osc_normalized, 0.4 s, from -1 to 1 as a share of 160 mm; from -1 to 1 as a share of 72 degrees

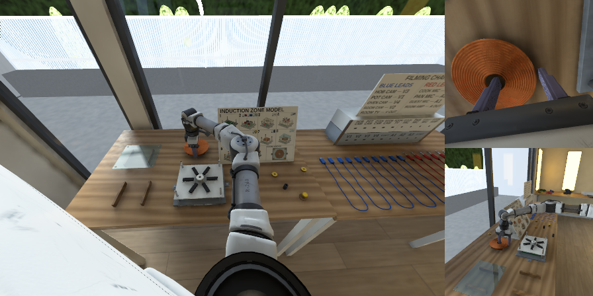R 736 445 38, 0 0 -100, -88 -48 0, 68. Base. Camera 245 36 629, 66 32 -68, 44 -90 0

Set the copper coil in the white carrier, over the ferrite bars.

[-0.002, -0.003, 0.024, 0.000, 0.000, 0.000, 0.13, 0.000, 0.000, 0.000]
